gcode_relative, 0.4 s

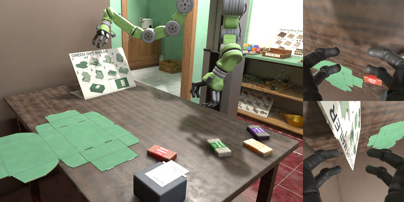R 602 -448 296, 52 33 -79, -11 94 32, 48, tips 18 -33 132, 18 31 131, -18 31 131, -18 -32 131. L 460 381 140, 30 -34 -89, -6 93 -37, 47, tips 18 31 130, 18 -32 130, -18 -32 130, -18 32 130. Base. Camera 1243 1147 544, -52 -78 -35, -83 55 2

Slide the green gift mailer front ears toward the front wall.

T1 G91 G1 X-6.8 Y99.7 Z-19.2 A-25.9 B-2.8 C-10.2 S47.4
T2 G91 G1 X55.0 Y-39.5 Z-19.9 A-5.4 B-1.1 C1.4 S47.5
